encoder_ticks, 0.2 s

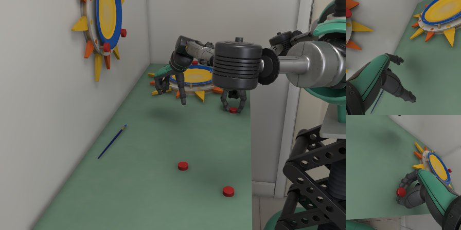R joints 70 30 -85 131 25 -104 93, 384 -8 15, 0 0 -100, 100 -6 1, 25, tips 15 25 125, 24 65 125, 7 66 126, -10 40 66, -22 39 60. L joints 121 58 -114 113 75 -49 38, 543 161 104, -1 0 -100, -91 41 0, 96, tips 15 12 123, 24 -106 124, 6 -106 125, -9 -40 66, -21 -39 60. Torso joints 191. Base. Camera 18 1131 603, 42 -78 -46, -89 -46 -3
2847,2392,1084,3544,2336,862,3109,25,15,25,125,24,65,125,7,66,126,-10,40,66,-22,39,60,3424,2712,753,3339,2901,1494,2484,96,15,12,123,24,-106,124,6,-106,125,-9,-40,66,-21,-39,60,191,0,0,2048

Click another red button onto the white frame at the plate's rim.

2846,2393,1082,3542,2333,864,3109,9,15,27,124,24,63,125,7,64,125,-10,40,66,-21,40,59,3424,2712,753,3338,2902,1494,2483,96,15,12,123,24,-106,125,7,-106,125,-10,-41,66,-21,-39,60,191,0,0,2048
